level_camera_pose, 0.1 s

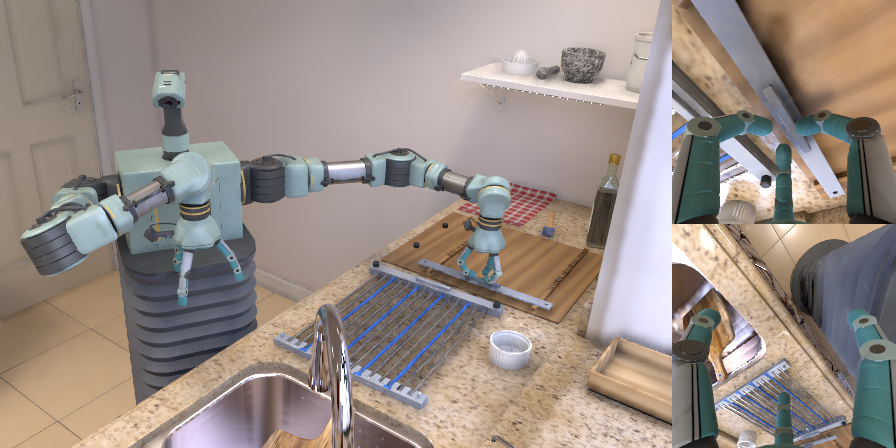R -269 686 1186, 0 100 0, 24 0 97, 142, tips 0 -82 147, 71 41 147, -71 41 147. L 406 839 1493, -2 100 -2, 60 2 80, 28, tips 0 22 133, 19 -11 132, -19 -11 132. Base. Camera 1128, 1 42 91, 100 -2 0
R433671546500600500524500597142t500500500i500500500m500500500 L601710623498600498560502580028t500500500i500500500m500500500 B500500500

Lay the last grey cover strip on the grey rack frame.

L601710623499600499560502580028m500500499
